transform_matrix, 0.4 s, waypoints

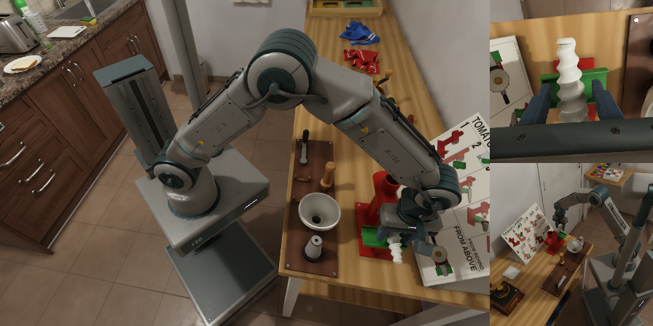R 512 327 942, 3 2 -100, -75 -67 -3, 50. Base. Camera 525 -91 1571, -55 34 -76, 60 80 -8
matrix: 0.666 -0.745 0.026 0.512 -0.746 -0.666 0.023 0.327 0.000 -0.035 -0.999 0.942; gripper: 0.050
base: 0.000 0.000 0.000

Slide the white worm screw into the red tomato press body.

matrix: 0.668 -0.744 0.017 0.512 -0.744 -0.667 0.027 0.327 -0.009 -0.030 -0.999 0.942; gripper: 0.000
base: 0.000 0.000 0.001
